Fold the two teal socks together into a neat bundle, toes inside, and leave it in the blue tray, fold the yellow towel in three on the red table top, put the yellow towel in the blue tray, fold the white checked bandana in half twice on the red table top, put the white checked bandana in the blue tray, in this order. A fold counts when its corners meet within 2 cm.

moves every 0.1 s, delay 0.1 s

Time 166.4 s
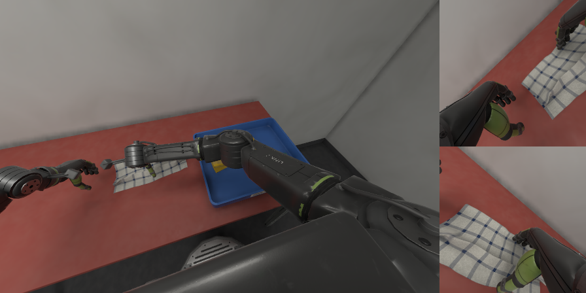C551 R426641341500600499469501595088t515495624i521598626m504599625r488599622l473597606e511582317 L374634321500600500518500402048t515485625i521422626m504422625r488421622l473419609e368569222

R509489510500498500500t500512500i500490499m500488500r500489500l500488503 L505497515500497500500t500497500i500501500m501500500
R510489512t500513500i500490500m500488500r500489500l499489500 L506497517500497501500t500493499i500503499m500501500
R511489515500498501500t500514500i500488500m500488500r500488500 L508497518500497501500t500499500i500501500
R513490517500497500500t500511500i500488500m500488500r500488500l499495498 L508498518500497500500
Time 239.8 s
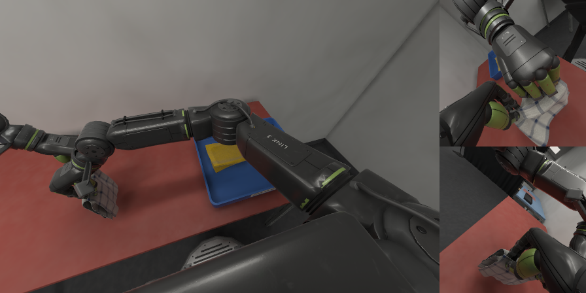C551 R403608293488599495406487470001t513532624i519548625m505548626r487547622l472549609e505561319 L394607318499600500405499470000t515462624i523448626m504448625r487453622l472452610e370569240

hold
R502499499
R503499499
hold
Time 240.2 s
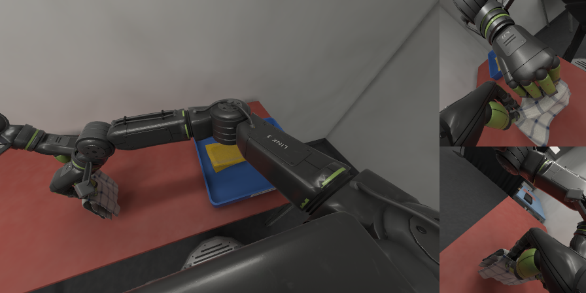C551 R403608293488599495406487470001t513532624i519548625m505548626r487547622l472549609e506561320 L394607318499600500405499470000t515462624i523448626m504448625r487453622l472452610e370569240

hold
hold
hold
hold
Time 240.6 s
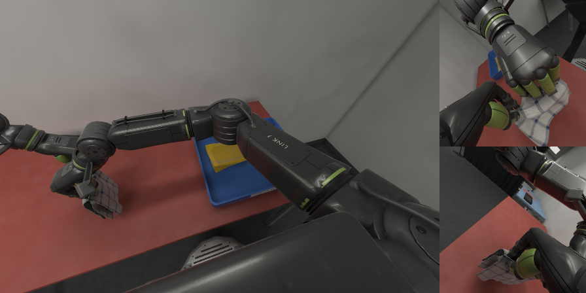C551 R403608293488599495406487470001t513532624i519548625m505548626r487547622l472549609e506561320 L394607318499600500405499470000t515462624i523448626m504448625r487453622l472452610e370569240

hold
hold
hold
hold
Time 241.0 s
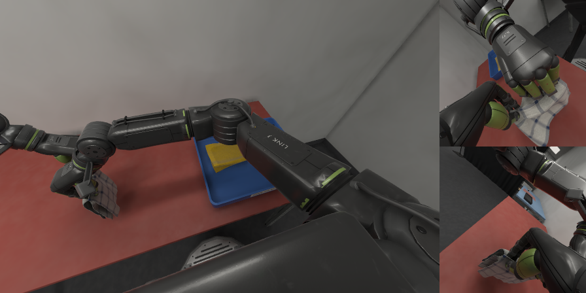C551 R403608293488599495406487470001t513532624i519548625m505548626r487547622l472549609e506561320 L394607318499600500405499470000t515462624i523448626m504448625r487453622l472452610e370569240

hold
hold
hold
hold
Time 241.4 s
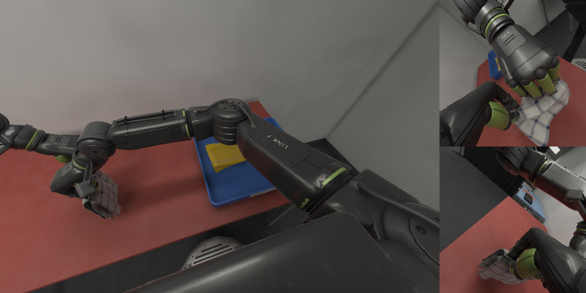C551 R403608293488599495406487470001t513532624i519548625m505548626r487547622l472549609e506561320 L394607318499600500405499470000t515462624i523448626m504448625r487453622l472452610e370569240

hold
R504512500 L505512500
R508525501501500500500 L509525501
R514529503e511523502 L515530503
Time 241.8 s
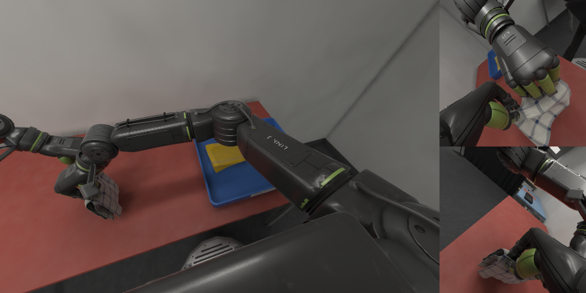C551 R404614293488599496406487470001t513532624i519548625m505548626r487547622l472549609e507564320 L396613318499600500405499469000t515462624i523448626m504448625r487453622l472452610e371571240

R520527505e518524505 L520528506
R526522508501501500500e521517508 L527523508
R531517509501501498500e523510510 L532516509
R533510509501500496500e524512508 L534510509
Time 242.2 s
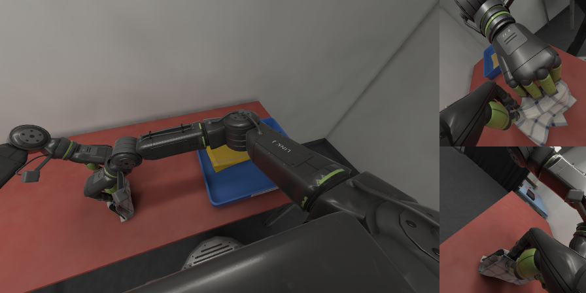C551 R414624297489599497405488470001t513532624i519548625m505548626r487547622l472549609e516571323 L406623322499600499405499470000t515462624i523448626m504448625r487453622l472452610e373576243

R535507509501500495500e525513507 L535507509
R534507509501500495500e524505508 L534507510
R533510509502500495500 L533510510
R532514509502500496500 L532514509
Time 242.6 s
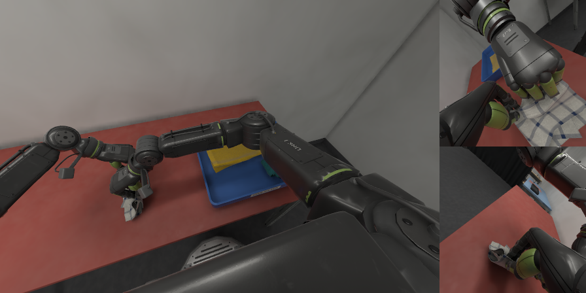C551 R429628301496600499405496470001t513532624i519548625m505548626r487547622l472549609e527574327 L421627326499600499405499470000t515462624i523448626m504448625r487453622l472452610e377580250

R531517509501500497500 L531517509
R529520508500499497500 L529521508
R527522508 L528522508
R526524507501500498500 L527523507e513510513
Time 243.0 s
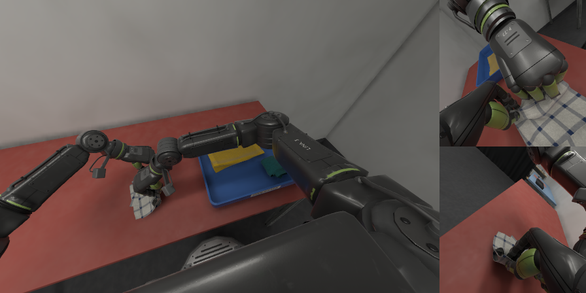C551 R441637305500600500405500469001t513532624i519548625m505548626r487547622l472549609e538578328 L433636330499600499405499470000t515462624i523448626m504448625r487453622l472452610e382586256

R526523507 L525523507
R524518506500500500500 L523517506
R520511506 L520512505
R512505503 L512505503
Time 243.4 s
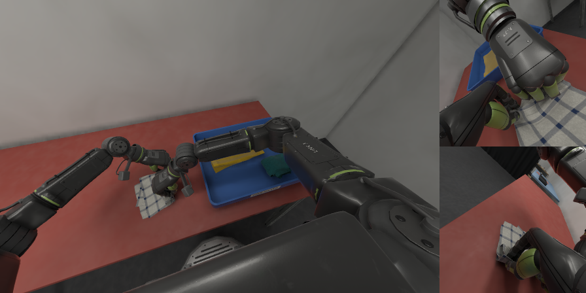C551 R451646308501600500405501469001t513532624i519548625m505548626r487547622l472549609e547581328 L443645333499600499405499470000t515462624i523448626m504448625r487453622l472452610e388590261

hold
hold
L500498499
hold
